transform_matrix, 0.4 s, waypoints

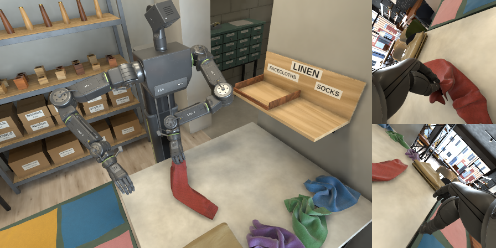R 433 -398 137, 25 7 -97, 93 25 26, 71, tips 12 -3 105, 18 81 105, 3 81 105, -10 81 103, -23 79 90. L 390 -131 104, 5 15 -99, -88 47 3, 0, tips 13 -37 103, 18 -47 106, 4 -45 105, -11 -39 102, -23 -41 92. Base. Camera 1139 -428 907, -73 35 -58, 48 87 -8
right matrix: -0.260 0.933 0.247 0.433 0.966 0.251 0.067 -0.398 0.000 0.256 -0.967 0.137; gripper: 0.071; thumb: 0.012 -0.003 0.105; index: 0.018 0.081 0.105; middle: 0.003 0.081 0.105; ring: -0.010 0.081 0.103; little: -0.023 0.079 0.090
left matrix: -0.467 -0.883 0.047 0.390 -0.871 0.468 0.150 -0.131 -0.155 0.029 -0.987 0.104; gripper: 0.000; thumb: 0.013 -0.037 0.103; index: 0.018 -0.047 0.106; middle: 0.004 -0.045 0.105; ring: -0.011 -0.039 0.102; little: -0.023 -0.041 0.092
base: 0.000 0.000 0.000

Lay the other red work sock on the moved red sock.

right matrix: -0.249 0.935 0.251 0.432 0.969 0.239 0.069 -0.398 0.004 0.261 -0.965 0.137; gripper: 0.070; thumb: 0.012 -0.002 0.105; little: -0.023 0.081 0.089
left matrix: -0.471 -0.882 0.022 0.357 -0.865 0.466 0.188 -0.119 -0.176 0.069 -0.982 0.069; thumb: 0.014 -0.045 0.100; index: 0.017 -0.040 0.103; middle: 0.003 -0.043 0.104; ring: -0.011 -0.040 0.102
